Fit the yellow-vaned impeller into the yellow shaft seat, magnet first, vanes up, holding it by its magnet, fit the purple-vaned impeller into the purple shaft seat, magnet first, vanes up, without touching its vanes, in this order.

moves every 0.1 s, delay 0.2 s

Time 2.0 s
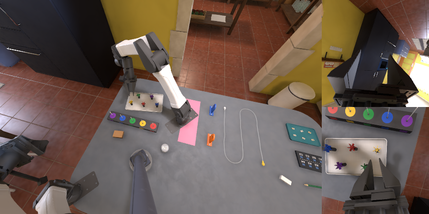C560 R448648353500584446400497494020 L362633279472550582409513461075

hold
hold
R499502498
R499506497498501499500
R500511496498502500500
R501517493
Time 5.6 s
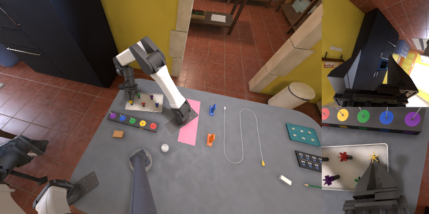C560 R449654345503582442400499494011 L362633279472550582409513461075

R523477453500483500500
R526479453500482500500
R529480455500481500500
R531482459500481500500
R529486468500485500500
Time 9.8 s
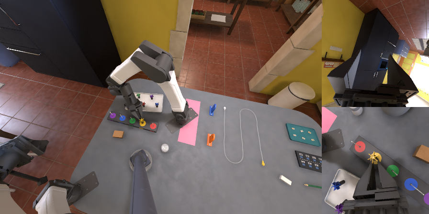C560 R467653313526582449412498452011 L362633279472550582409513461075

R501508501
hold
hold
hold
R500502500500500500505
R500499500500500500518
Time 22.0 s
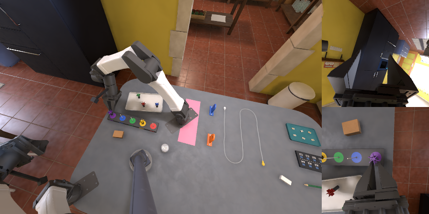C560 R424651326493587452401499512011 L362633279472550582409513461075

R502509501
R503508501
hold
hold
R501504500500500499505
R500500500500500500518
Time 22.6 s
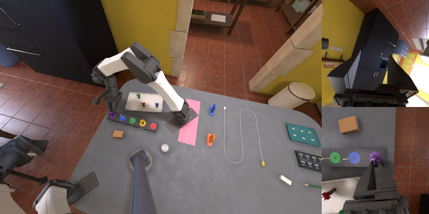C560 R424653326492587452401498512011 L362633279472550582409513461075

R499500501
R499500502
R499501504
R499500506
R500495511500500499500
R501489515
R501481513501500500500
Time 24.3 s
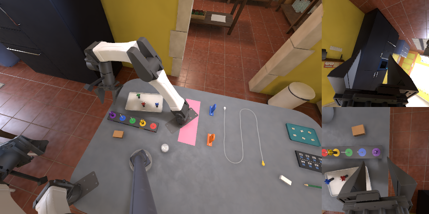C560 R425633331493587452401498513060 L362633279472550582409513461075

hold
hold
hold
hold
hold
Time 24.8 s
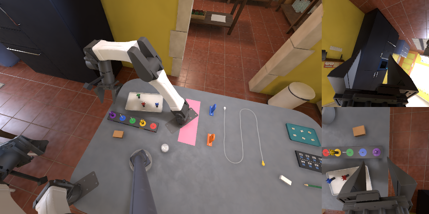C560 R425632331493587452401498513060 L362633279472550582409513461075

hold
hold
hold
hold
hold
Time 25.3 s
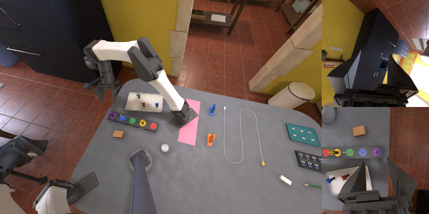C560 R425632331492587452401498513060 L362633279472550582409513461075

done
